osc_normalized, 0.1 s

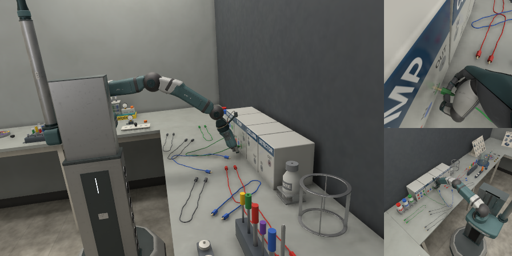R -74 -733 36, 51 -46 -73, -81 4 -59, 2, tips 17 34 106, 19 58 107, 7 46 62. Base. Camera -1367 -332 588, 95 -12 -30, -15 -99 -8

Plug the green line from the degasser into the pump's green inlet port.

[0.000, 0.000, 0.000, 0.000, 0.000, 0.000, 1.00, 0.000, 0.000, 0.000, 0.000, 0.000, 0.000, 0.000, 0.000, 0.000, 0.000, 0.000, 0.000]
